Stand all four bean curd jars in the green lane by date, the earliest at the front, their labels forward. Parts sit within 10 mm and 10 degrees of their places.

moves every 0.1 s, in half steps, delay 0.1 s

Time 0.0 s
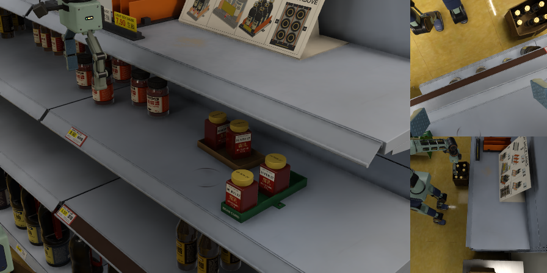C527 R435611542499600500442499581138e400519464

hold
R500502500
R500508500e500508500
R500516500e500516500
R500522500e500524500
R500530500e500532500
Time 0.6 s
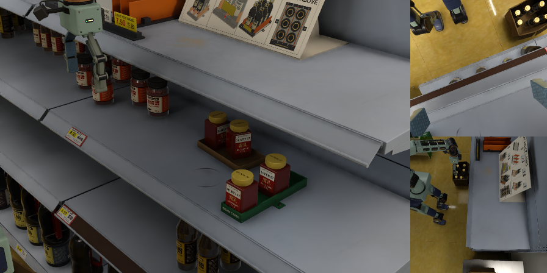C527 R435613542499600500442499581138e400521464

R500538500e500540500
R500544500e500542500
R500548500e502540501
R500550500e502540501
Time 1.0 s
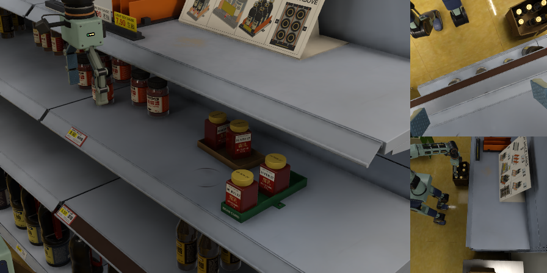C527 R435621542499600500442499581138e400529464

R500546500e502540501
R500538500e498540499
R500540500e498542499
R500542500e500542500
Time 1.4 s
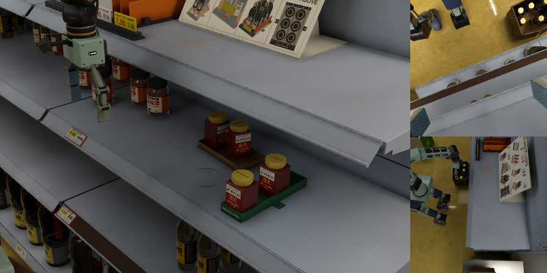C527 R435632542499600500442499581138e401538464

R500542500e500540500
R500540500e500540500
R500538500e500540500
R500540500e500540500
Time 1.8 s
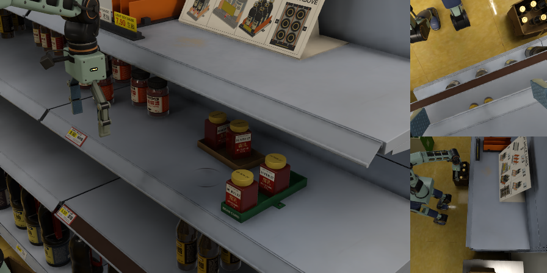C527 R435640542499600500442499581138e401547464

R500540500e500540500
R500540500e500540500
R500538500e500540500
R500538500e500540500
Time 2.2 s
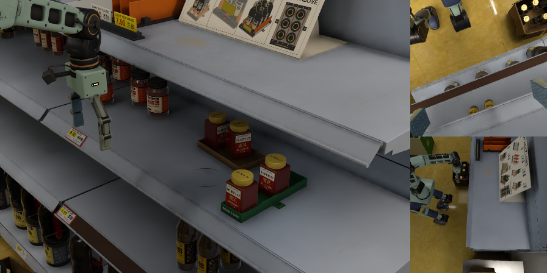C527 R435650542499600500442499581138e401556464

R500536500e498540499
R500540500e500542500
R500544500e500542500
R500542500e500542500
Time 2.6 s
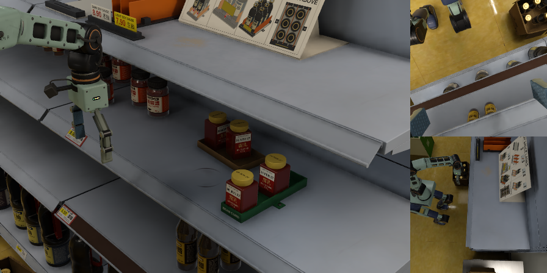C527 R435658542499600500442499581138e401565464

R500540500e500540500
R500538500e500540500
R500542500e500540500
R500542500e500540500
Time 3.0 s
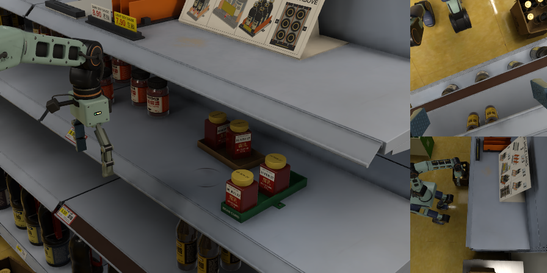C527 R435667542499600500442499581138e401574464

R500540500e500540500
R500538500e500540500
R500540500e500540500
R500540500e500540500
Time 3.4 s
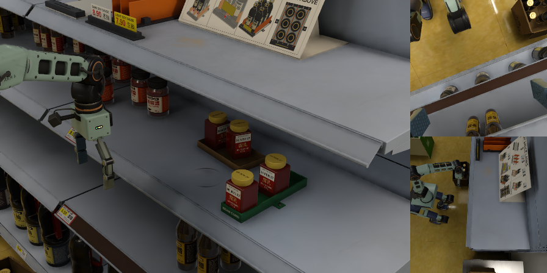C527 R435676542499600500442499581138e401583464

R500538500e500540500
R500540500e500540500
R500538500e500540500
R500536500e498540499
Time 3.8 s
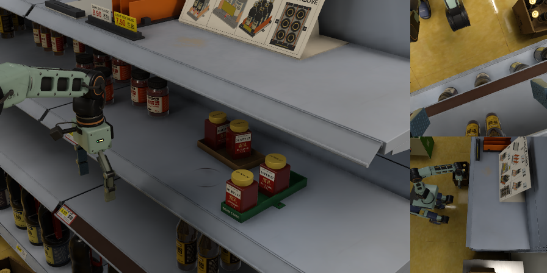C527 R435685542499600500442499581138e401592464

R500532500e496540498
R500524500e496534498
R500518500e498524499
R500510500
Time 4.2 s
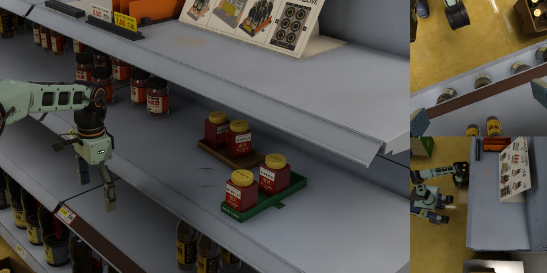C527 R435692542499600500442499581138e400600464

hold
hold
hold
hold
hold
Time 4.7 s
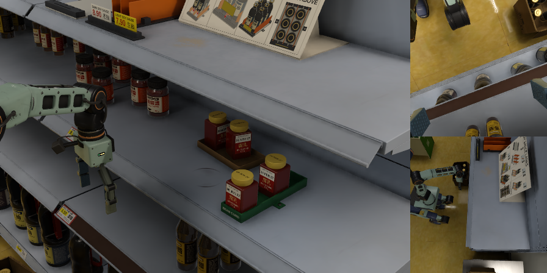C527 R435693542499600500442499581138e400601464

R503500499
R505498498
R511496496499498497500
R515492496498496495500
R521488494499496493500
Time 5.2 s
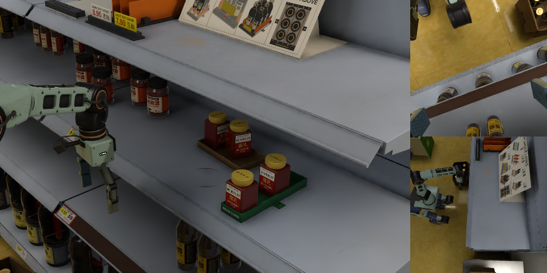C527 R437692542500600500441501581138e400601464

R527484491497496492500e487500500
R530480488498494490500e484500501
R535476488497492488500e486498497
R540472482495492487500e490498497
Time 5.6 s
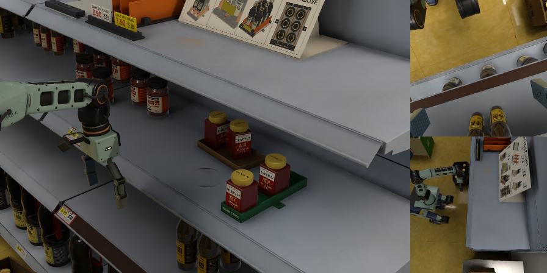C527 R443688540507600498438506578138e398601464

R543468481495492487500e489498495
R546460478496492485500e487498494
R548456474496492485500e486498491
R551450469494492484500e487498489
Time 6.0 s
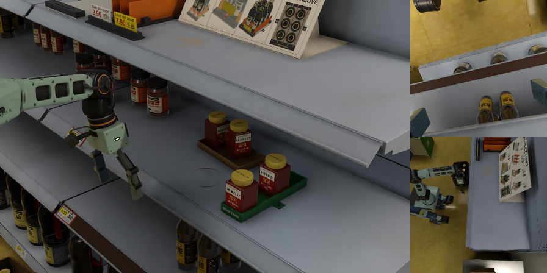C527 R452680535518598496434515574138e395601462

R552446465494492484500
R553442459494492484500
R554440453492494485500
R553438450492494485500
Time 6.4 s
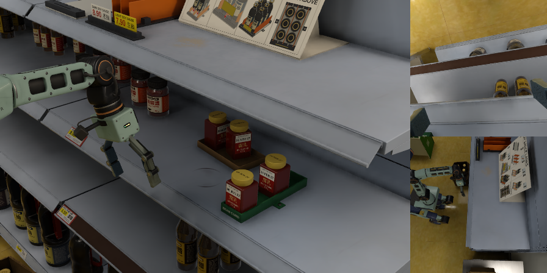C527 R464668527529595494432526569138e393600459

R551438449494494486500e495498478
R537432460498494486500e499498470
R518420482505494485500e499498462
R500414496511498486500e500500455
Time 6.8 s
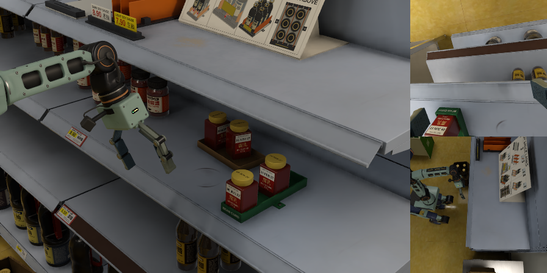C527 R472655519539592493432534565138e391600455

R488426510516498490500e504502460
R487436514517498493500e508502461
R488440510519498494500e515504460
R490448506519500498500e520506463
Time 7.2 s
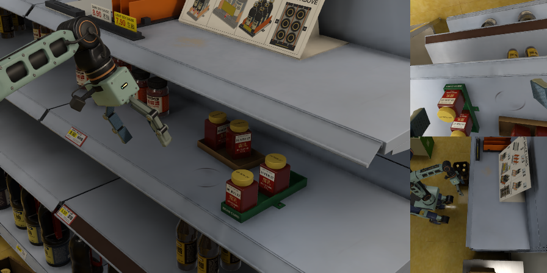C527 R470638520546589505433531568138e392600446

R495454506518500500500e527506468
R499460506517498502500e530506470
R502468505516498503500e533508474
R505474504513500504500e535508479
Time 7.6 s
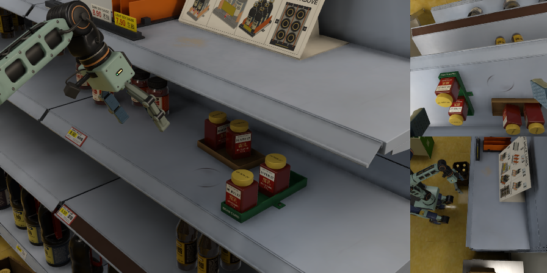C527 R469629522546587516433523571138e397601438

R506480505511500505500e537508483
R508484506513500506500e538510485
R510490507510500507500e537510489
R511494510508500506500e536510495
